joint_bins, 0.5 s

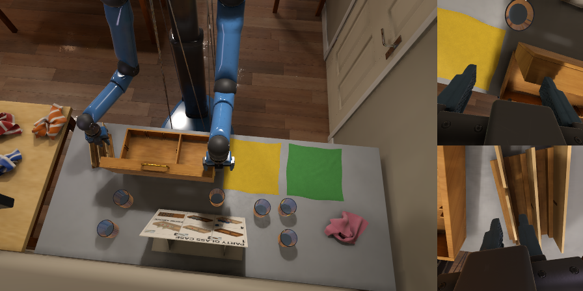R joints 30 6 87 0 -93 -45, 419 -412 907, 0 0 -100, 26 -97 0, 26. L joints -6 34 80 0 -115 6, 617 164 1105, 0 0 -100, 0 -100 0, 94. Torso joints 845. Base. Camera 1005 161 2255, -39 0 -92, 1 100 0

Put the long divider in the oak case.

129 131 102 127 149 127 51 128 128 128 128 128 128 255 128 128 128 128
